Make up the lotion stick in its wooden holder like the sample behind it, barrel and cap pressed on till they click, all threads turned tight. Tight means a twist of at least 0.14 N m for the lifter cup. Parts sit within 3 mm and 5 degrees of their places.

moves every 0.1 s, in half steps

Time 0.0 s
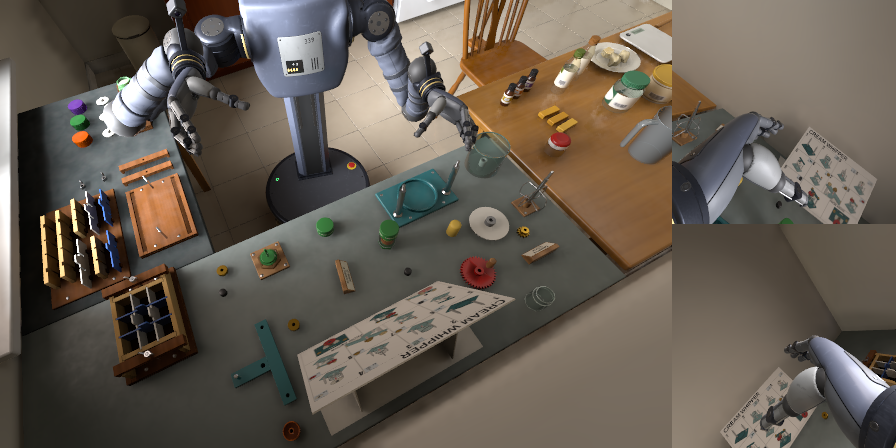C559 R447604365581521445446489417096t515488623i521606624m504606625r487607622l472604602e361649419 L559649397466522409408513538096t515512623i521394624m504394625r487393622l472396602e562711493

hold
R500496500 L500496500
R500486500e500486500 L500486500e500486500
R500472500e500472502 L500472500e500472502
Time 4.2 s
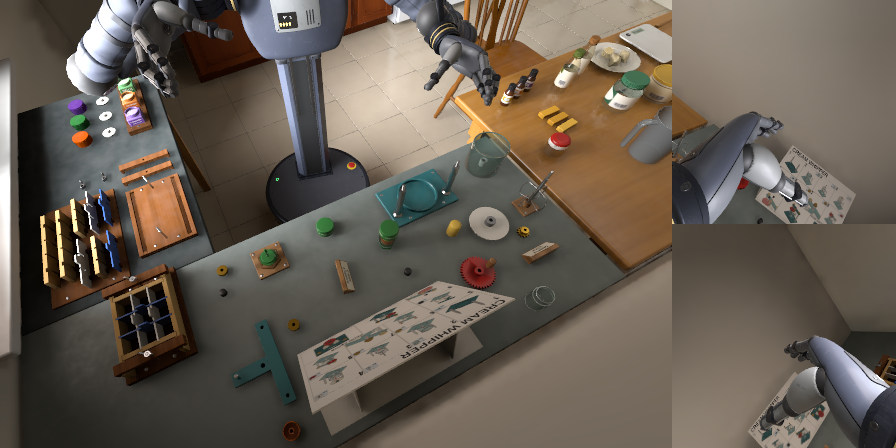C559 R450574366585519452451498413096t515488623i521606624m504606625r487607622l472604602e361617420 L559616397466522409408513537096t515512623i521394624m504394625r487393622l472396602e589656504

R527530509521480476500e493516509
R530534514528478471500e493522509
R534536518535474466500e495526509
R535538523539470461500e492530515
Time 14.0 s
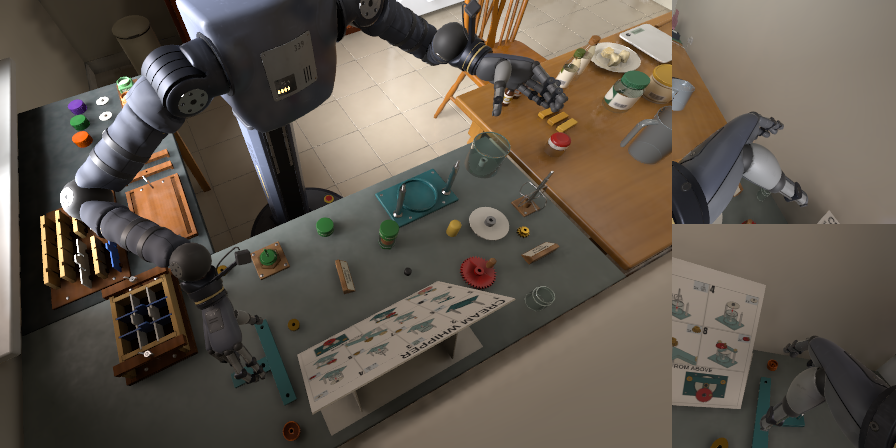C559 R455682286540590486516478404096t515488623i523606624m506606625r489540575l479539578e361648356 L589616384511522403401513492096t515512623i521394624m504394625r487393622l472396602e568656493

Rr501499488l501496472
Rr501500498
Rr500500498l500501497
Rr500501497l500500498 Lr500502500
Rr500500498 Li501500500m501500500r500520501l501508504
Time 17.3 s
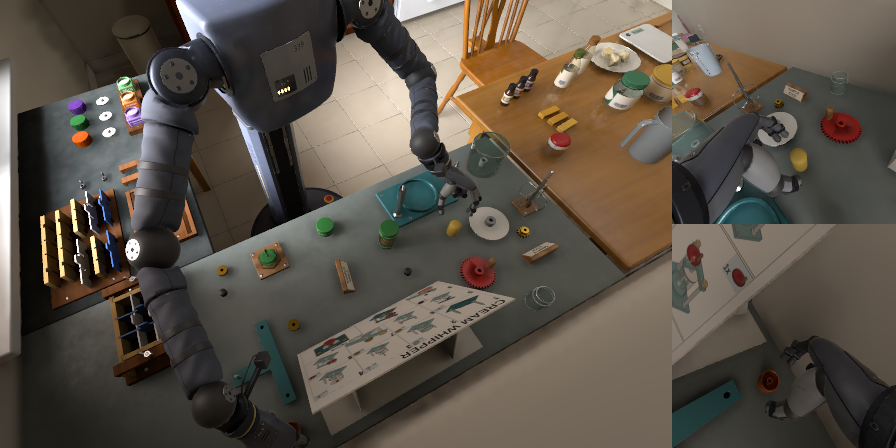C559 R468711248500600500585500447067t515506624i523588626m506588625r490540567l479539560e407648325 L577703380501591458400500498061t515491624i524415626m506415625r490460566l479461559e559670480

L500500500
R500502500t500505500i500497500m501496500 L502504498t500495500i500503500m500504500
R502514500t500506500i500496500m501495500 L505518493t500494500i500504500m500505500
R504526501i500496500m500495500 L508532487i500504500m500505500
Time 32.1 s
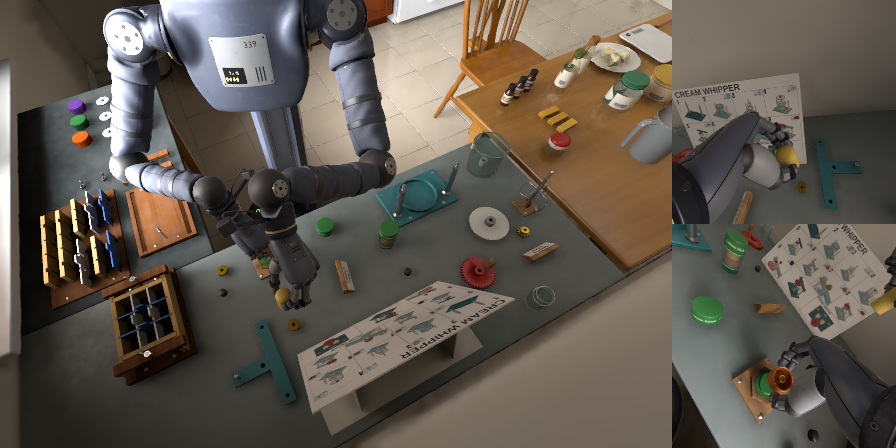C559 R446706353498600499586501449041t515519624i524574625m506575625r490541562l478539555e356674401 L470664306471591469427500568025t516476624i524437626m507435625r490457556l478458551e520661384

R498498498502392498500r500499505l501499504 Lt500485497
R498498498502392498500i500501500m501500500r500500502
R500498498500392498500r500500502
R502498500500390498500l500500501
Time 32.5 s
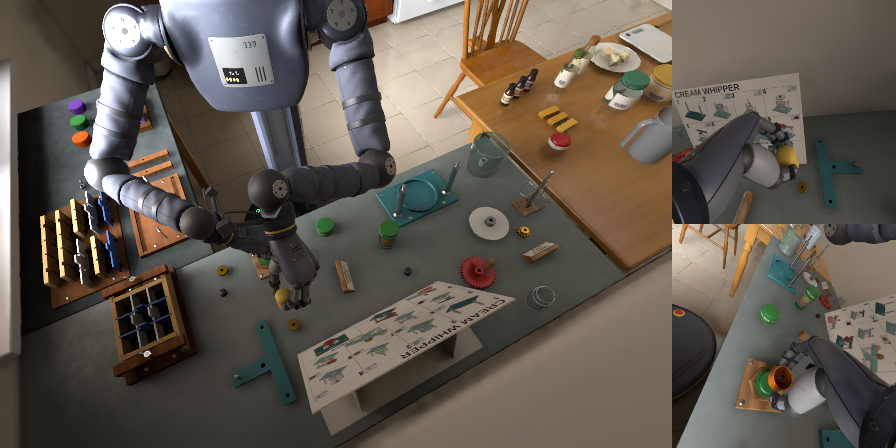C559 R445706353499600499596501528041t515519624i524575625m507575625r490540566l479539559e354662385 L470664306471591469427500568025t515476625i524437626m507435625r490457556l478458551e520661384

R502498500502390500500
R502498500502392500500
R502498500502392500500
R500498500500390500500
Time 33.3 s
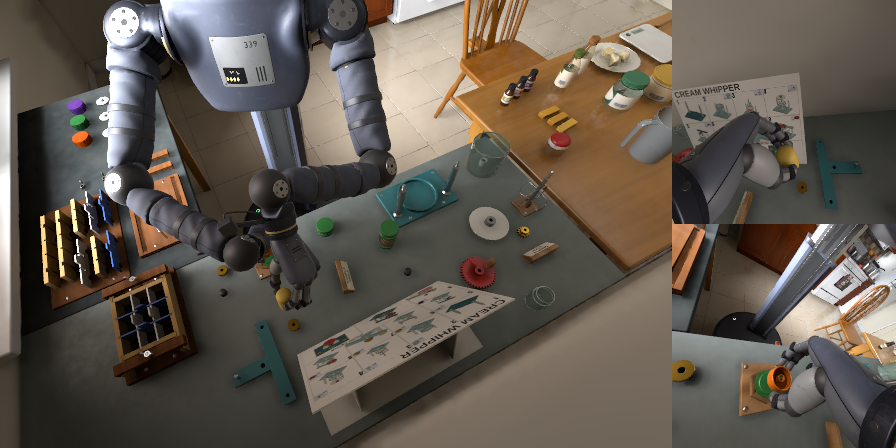C559 R446706353500600500507500600041t515519624i524575625m507575625r490540566l478539559e381649366 L470664306471591469427500568025t515476625i524437626m507435625r490457556l478458551e520661384

hold
Rt500504500i500496500m500497500
R500500500500502500500m500496500
Rt500504500i500496500m500496500
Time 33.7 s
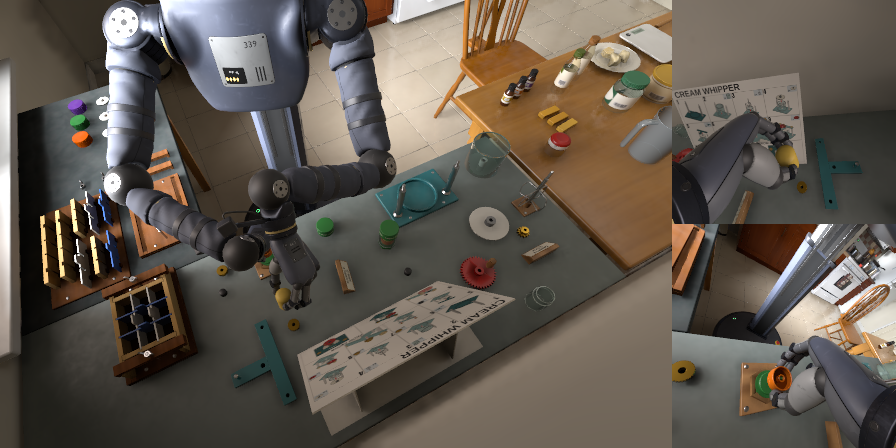C559 R446706353500600500508500600035t515522624i524572625m507572625r490540566l478539559e381649366 L470664306471591469427500568025t515476625i524437626m507435625r490457556l478458551e520661384

R498500502500502500500t500504500i500496500m500496500
R500500500500504500500t500499500i500496500m500501500
R500502500500508500500t500501500i500501500m499500500
R500504500500514500500t501507499i500498499m500497499r500500499l500501499
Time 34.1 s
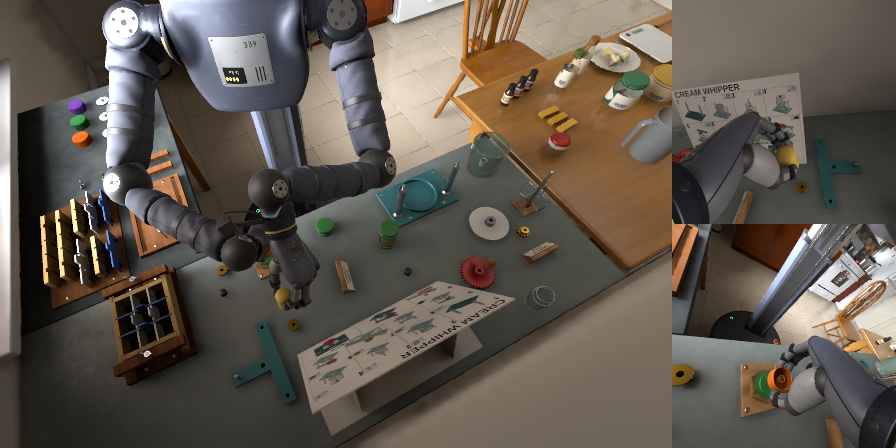C559 R446706353500600500512500599035t515521624i524571625m506572625r490540566l478539559e380649366 L470664306471591469427500568025t515476625i524437626m507435625r490457556l478458551e520661384

R500504500500530500500t501514497i499495498m500493498r500500497l501500497
R500502500500548500500t501512498i499494499l501501497e460508511
R500504500500572500500r500500497
R500504500500592500500t501512497i499494499r500500497l501501498
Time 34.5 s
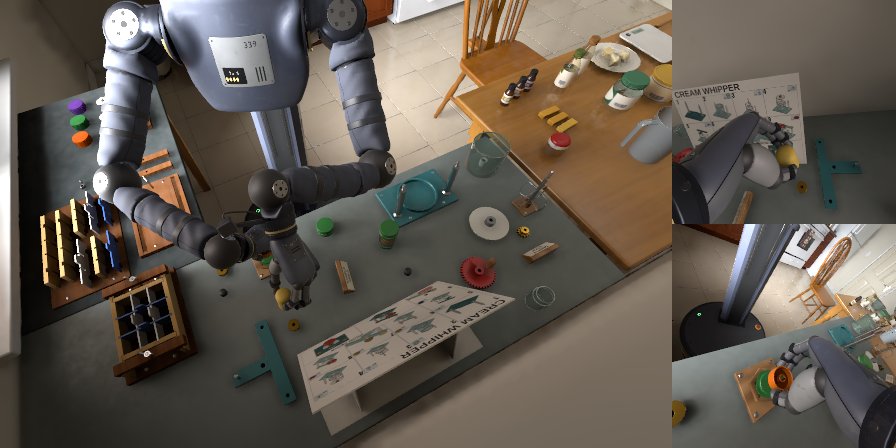C559 R446706353499600500554501584031t515524624i524570625m507570625r490540563l479540556e372652369 L470664306471591469427500568025t515476625i524437626m507435625r490457556l478458551e520661384

R498502500500602500500t502513497m499494498r500500497l500500498
R500504500498606498500t502515496i499493498m499493498r500500497l500500498
R500504500498606500500r500500497l500500498
R500502500500604500500m500493498l500501498
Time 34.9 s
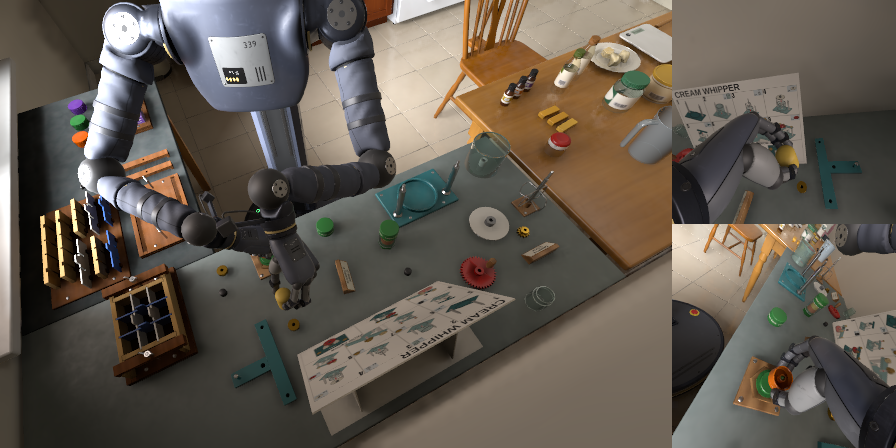C559 R446707353499600500598501520031t515524624i524570625m506570625r490540559l479540553e355657380 L470664306471591469427500568025t515476625i524437626m507435625r490457556l478458551e520661384

R500504500500602498500i499492499r500501497l500501498
R500504500498600500500 Lt502485496m499506498
R500502500498602500500
R500504500500604500500r500501499l500501499
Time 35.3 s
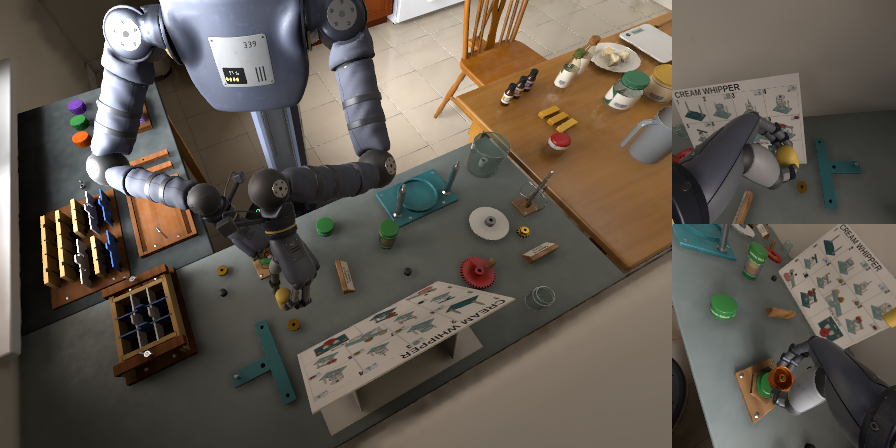C559 R446707353500600500584500447031t515524624i524570625m506570625r490541557l478541552e350665392 L470664306471591469427500568025t516475624i524437626m506435625r490457556l478458551e520661384

R500504498500606500500
R500504498500606502500
R500504498500606502500r499501499
R500504498500606502500
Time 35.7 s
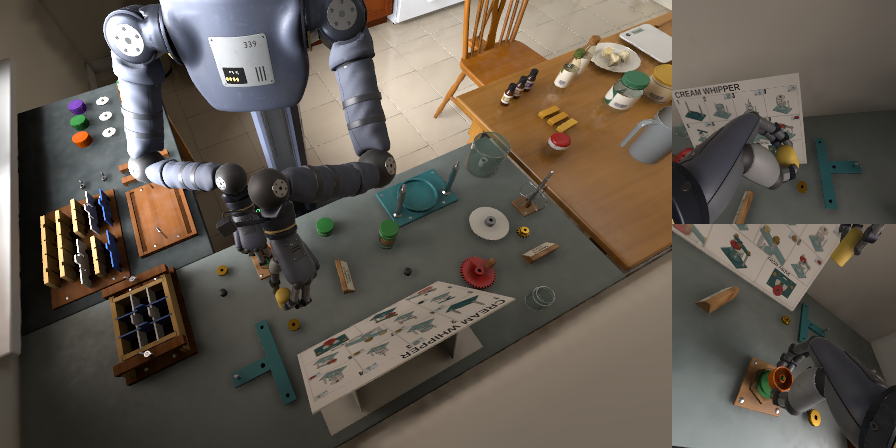C559 R446707353501600501521500402031t515523624i524569625m506570624r490542556l478542551e365679404 L470664306471591469427500568025t516475624i524437626m506435625r490457556l478458551e520661384

R500504500499606504500
R498504500499602504500
R498502500502568502500
R500502500502526502500
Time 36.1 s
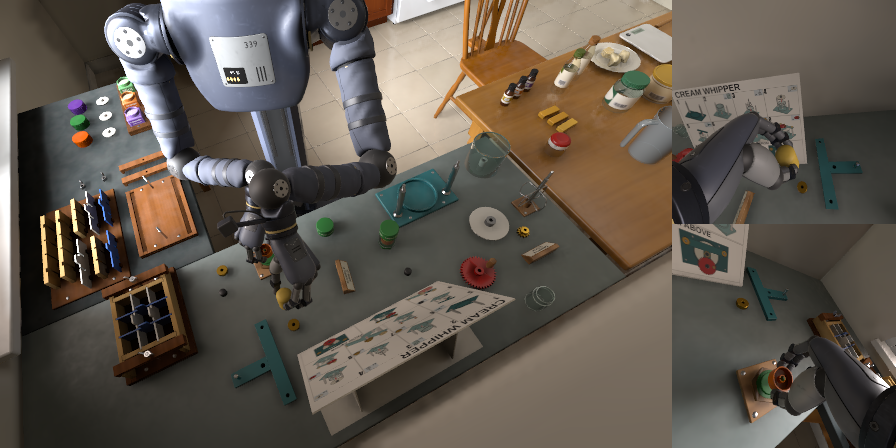C559 R446707353501600500462501407031t515523624i524569625m506569624r490542556l478542551e386685411 L471664306471591469427500568025t516475624i524437626m506435625r490457556l478458551e520661384

hold
hold
R498500500500498502500t502513498i499495499m500495499
R500498500500494502500t501505499i500498499m500498499
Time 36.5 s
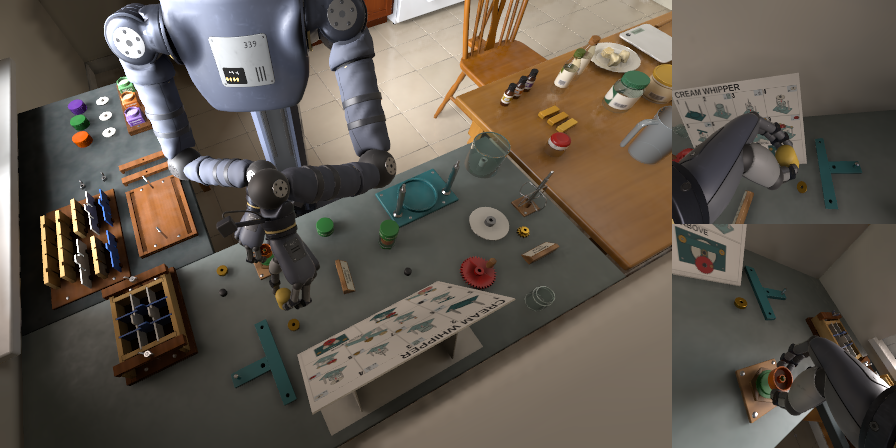C559 R446707353500600500463500407031t515523624i524569625m506570625r490542556l478542551e387685411 L470664306471591469427500568025t516475624i524437626m506435625r490457556l478458551e520661384

R500498500500482500500t500499500i500501500m500501500e475496489
R498498500500464500500t500498500i500502500m500502500 Lt500485496
R498498500500434500500t500497500i500503500m500503500
R500500500500406500500t499498500
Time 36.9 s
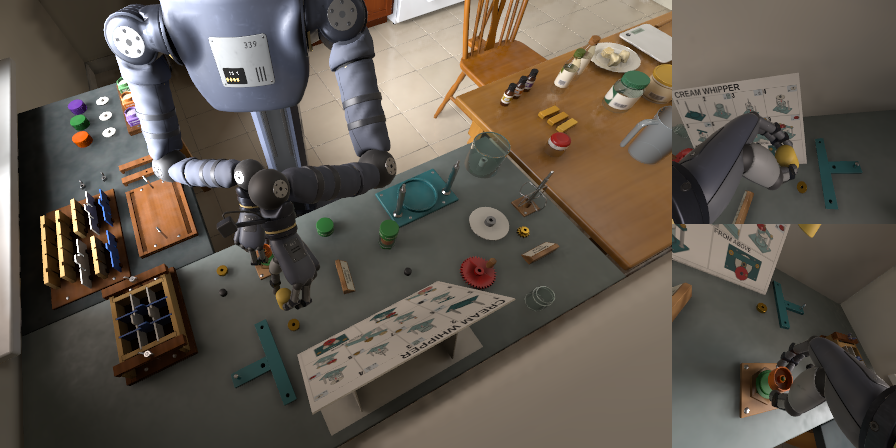C559 R446707353499600500500500400037t515520624i524572625m506572625r490542556l478542551e377684409 L470664306471591469427500568025t515475624i524437626m506435625r490457556l478458551e520661384

R500500500500394500500e388458464
R500498502502390498500
R500498502502390498500i500502500m500501500r500499502l500499502
R502498500500392498500r500499504l501498503
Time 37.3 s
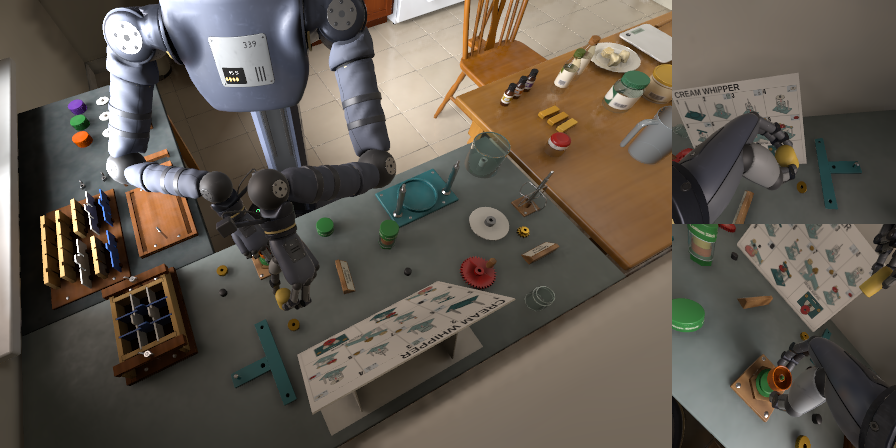C559 R445707353498600500574501432039t515519624i524574625m506574625r490542557l478541552e356673399 L470664306471591469427500568025t515475624i524437626m506435625r490457556l478458551e520661384

R502498500500394498500m500501500r501497505l501498506
R500498500502396498500t500499500r500499506l500499503
R498500498502398498500l500500502
R500500498502396498500r500501503l500500502
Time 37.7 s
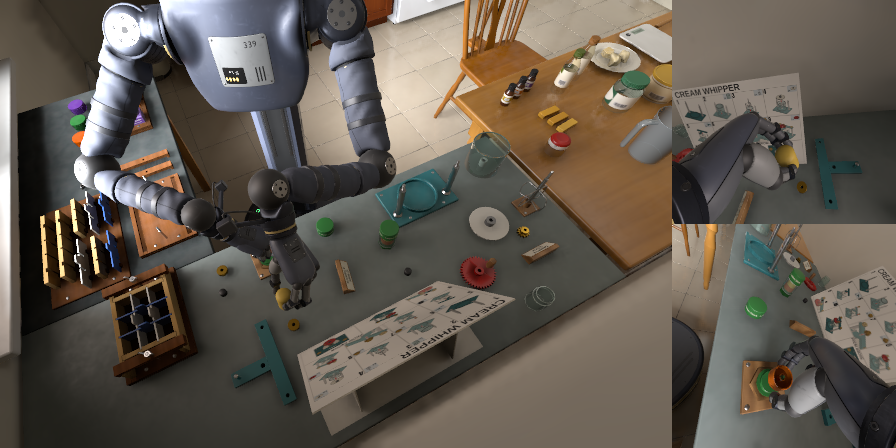C559 R445707353499600499600502504041t515519624i524575625m506574625r490540563l478540556e350658384 L470664306471591469427500568025t515475624i524437626m506435625r490457556l478458551e520661384

R502498500502394498500m500501500r500500502
R504498501502392498500r500500502
R502498500502392500500l501500501
R502498500500392500500l501500501
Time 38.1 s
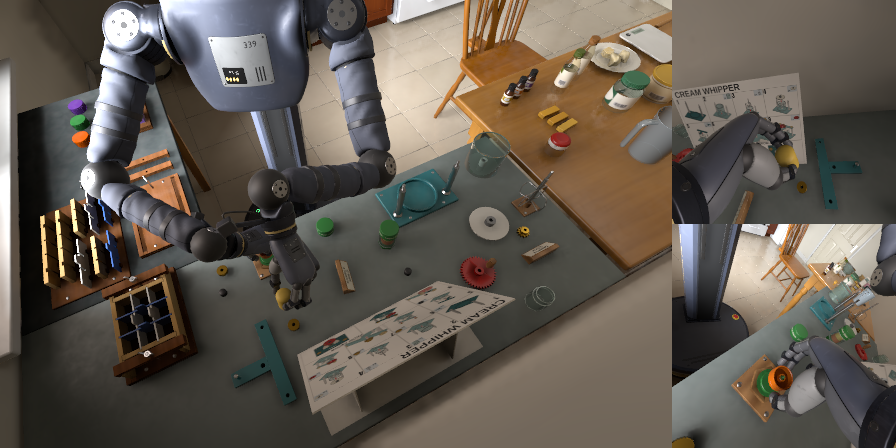C559 R445707353500600499565501576041t515519624i524575625m506575625r490540566l479540558e363653372 L470664306471591469427500568025t515475624i524437626m506435625r490457556l478458551e520661384

R502498502500390500500
R502498502502394500500l500500501
R502498500502428502500
R500500500500472502500
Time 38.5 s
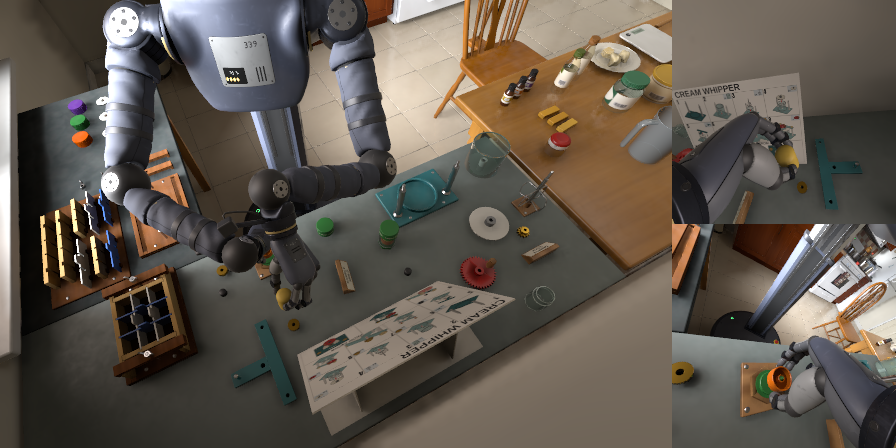C559 R446707353500600500508500600041t515519624i524575625m506575625r490540566l478539559e380648365 L471664306471591469427500568025t515475624i524437626m506435625r490457556l478458551e520661384

hold
hold
Rt500502500i500498500m500498500
Rt500504500i500496500m500496500
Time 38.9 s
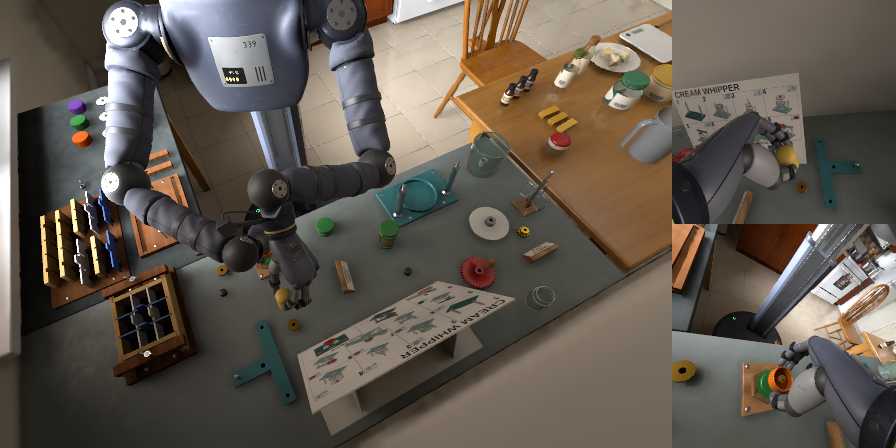C559 R445707353500600500508500600041t515519624i524574625m506575625r490540566l478539559e380648365 L470664306471591469427500568025t515475624i524437626m506435625r490457556l478458551e520661384

R502500500500502500500t500504500i500496500
R500500500500504500500t500504500i500496500m500496500
R500500500500508500500t500503500i500496500m500496500
R500502500500514500500t500499500i500501500m500499500
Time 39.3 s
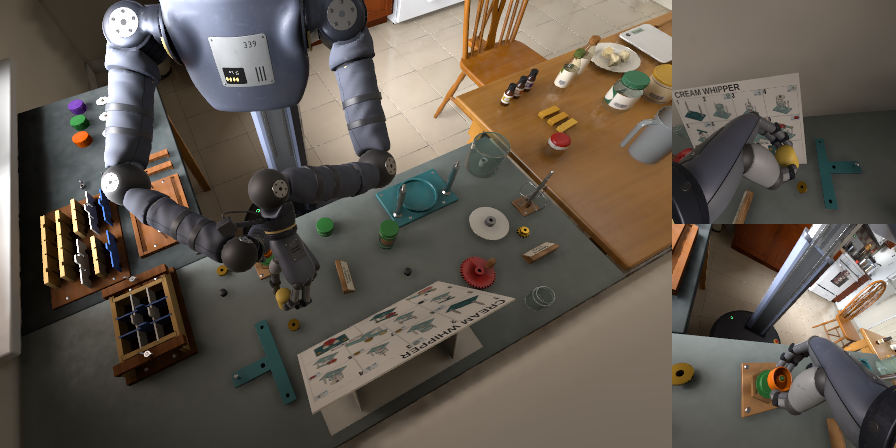C559 R446707353500600500511500599033t515522624i524570625m506571625r490540566l478539559e380648365 L470664306471591469427500568025t515475624i524437626m506435625r490457556l478458551e520661384

R500504500500528500500t501506499i499498499m500499499
R500504500500546500500t501513498i499495499m500496499r500500497l501500498
R500504500500572500500t502517496i499492498m500493498
R500502500500594500500r500500497l501500497
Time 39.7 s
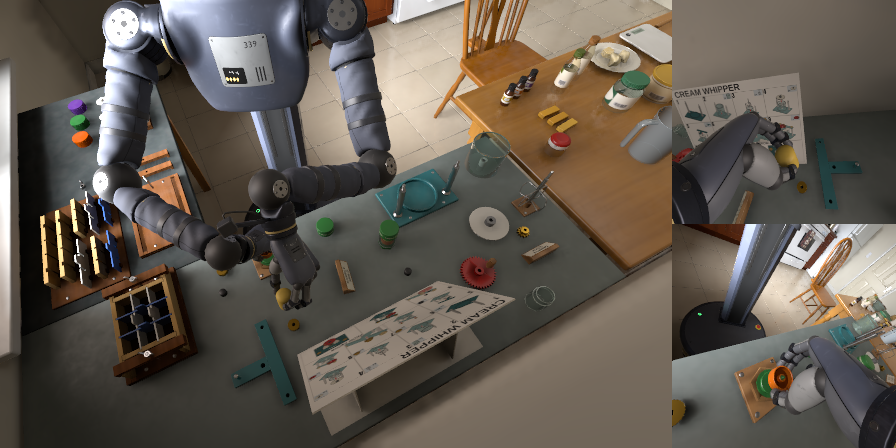C559 R446707353500600500554500584031t515524624i524570625m506570625r490540563l479540557e372652369 L470664306471591469427500568025t515475624i523437626m506435625r490457556l478458551e520661384

R498502502498604500500t502516496i499490498m500492498r500500497e414522545
R500502502498606500500l500500498 Lt502485496
R500502500500602498500r500500497l500500498
R500502500500600498500i498491498l500500498
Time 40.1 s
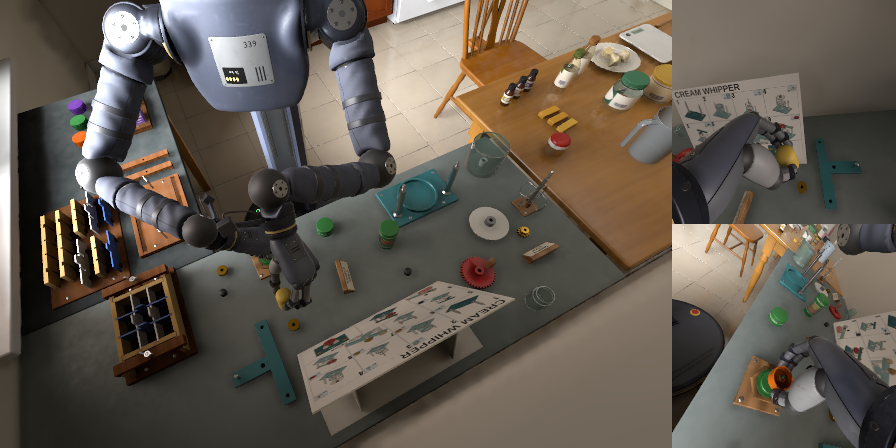C559 R446708353499600500598501522031t515524624i524570625m507570625r490540560l479540555e355656379 L470664306471591469427500568024t515475624i524437626m506435625r490457556l478458551e520661384

R500502502500600500500r500501497l500501498e464538562
R500502500500600500500e487556571
R500502500500602500500r500501498l500501498
R500502500500604500500
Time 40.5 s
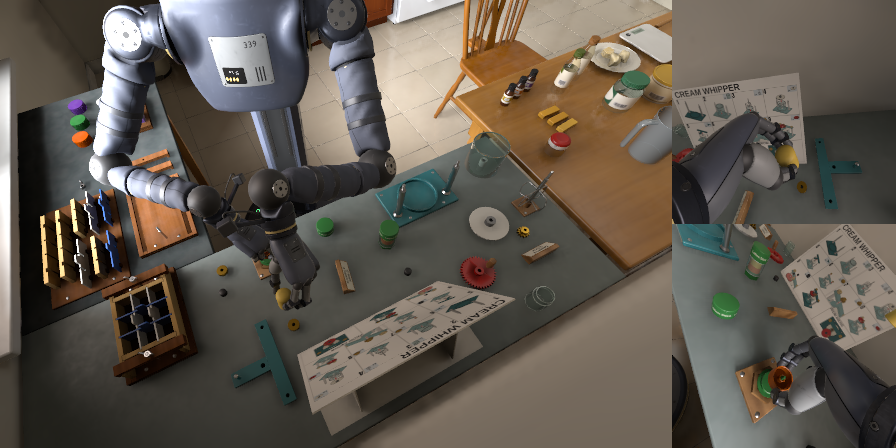C559 R446708353500600501585500448031t515524624i524570625m507570625r490541558l478541552e350666393 L470664306471591469427500568024t515475624i524437626m506435625r490457556l478458551e520661384

R500504500498606502500r500501498l500501498
R500504498500606502500
R500502498500606502500
R500502500500606502500t501516496r499502499
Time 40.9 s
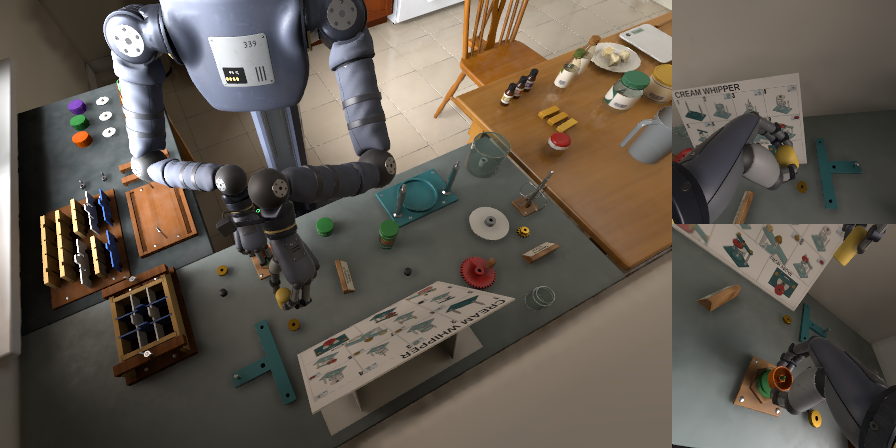C559 R446708353501600500522500403031t515524624i524570625m507570625r490542556l478542551e365680407 L470664306471591469427500568024t515475624i524437626m506435625r490457556l478458551e520661384

R500504500500606502500e608532526
R500504500500602502500
R500502500502570502500
R502502500502528502500
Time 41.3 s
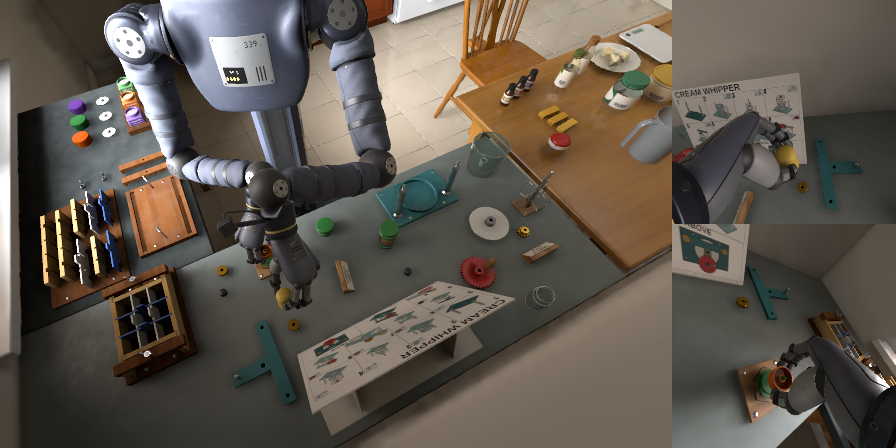C559 R446708353501600500462501407031t515523624i524569625m507569625r490543556l478542551e386685412 L470664306471591469427500568024t515475624i524437626m506435625r490457556l478458551e520661384

R500502500
hold
hold
R500498500500498502500t501514497i499493499m499494498
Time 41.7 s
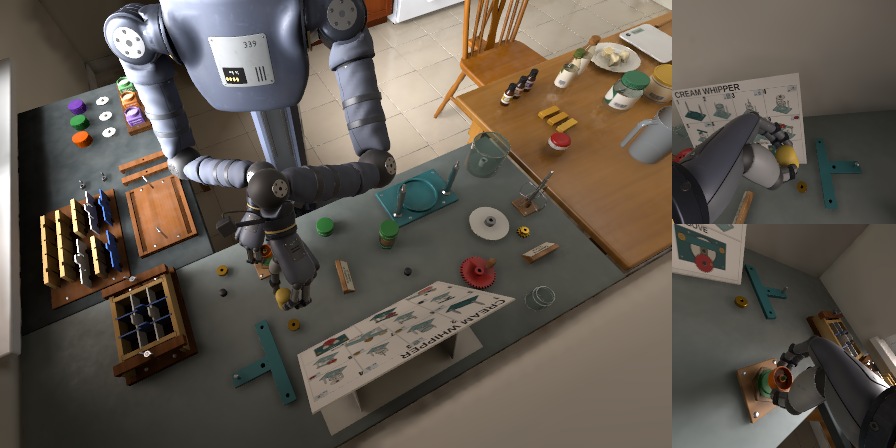C559 R446708353500600500462500407031t515523624i524569625m506569625r490543556l478542551e387685412 L470664306471591469427500568024t515475624i524437626m506435625r490457556l478458551e520661384

R500496500500494502500t500506499i500497499m500497499
R500498500500482500500t500499500i500501500m500501500
R500498500500464500500t500498500i500502500m501502500e457494487
R500498500500434500500t500497500i500503500m500503500
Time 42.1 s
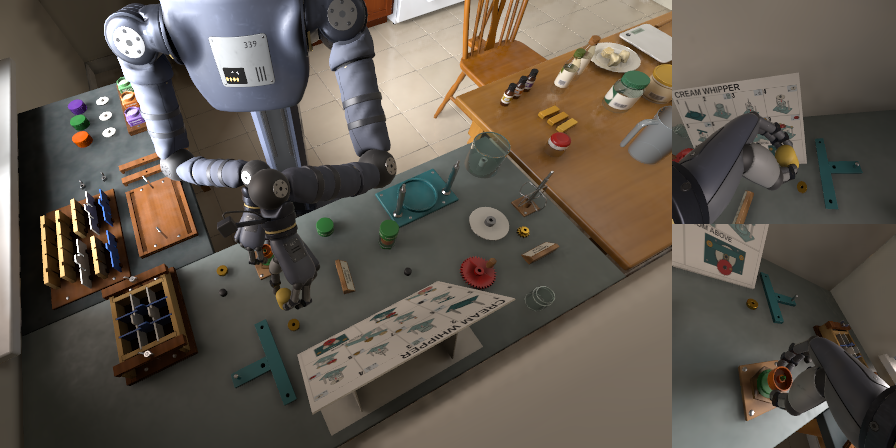C559 R446708353499600500483500402035t515521624i524571625m507571625r490543556l478542551e382685410 L470664306471591469427500568024t515475624i524437626m506435625r490457556l478458551e520661384

R500500498500406500500t500497500i500503500m500503500
R500500500502394498500e388458464
R500498502502392498500t500499500
R500500502500392498500m500501500r500499502l500499501
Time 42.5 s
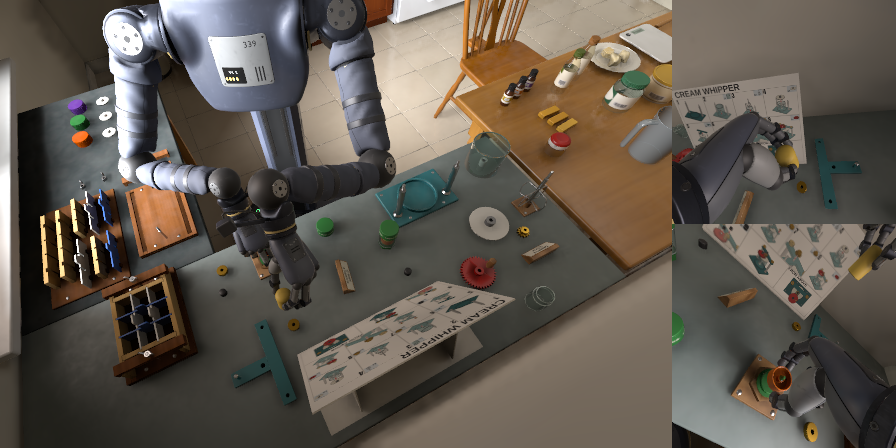C559 R446708353499600501549501413040t515519624i524574625m506574625r490543556l478542551e360676402 L470664306471591469427500568024t515475624i524437626m506435625r490457556l478458551e520661384

R500500500500392498500i500501500m500501500r500498506l501498505
R500498500500392498500r500498504l501499504
R500498498502396498500r500499507l501498504
R500498498502400498500r500499505l501499504
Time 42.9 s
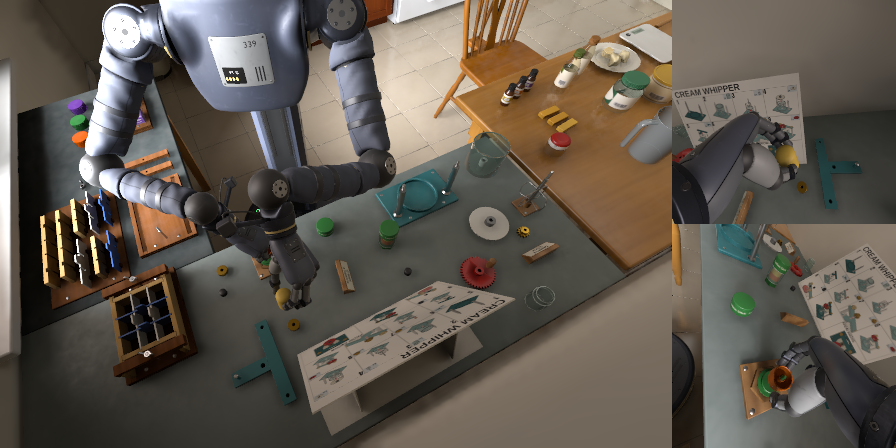C559 R445708353498600500597502476041t515519624i524575625m506575625r490541561l478540555e349662388 L470664306471591469427500568024t515475624i524437626m506435625r490457556l478458551e520661384

R500498498502400498500r500499505l500499504
R502498500502398498500r500500502l500500502
R502498500500394498500r500500501l500500501
R502498500500392498500
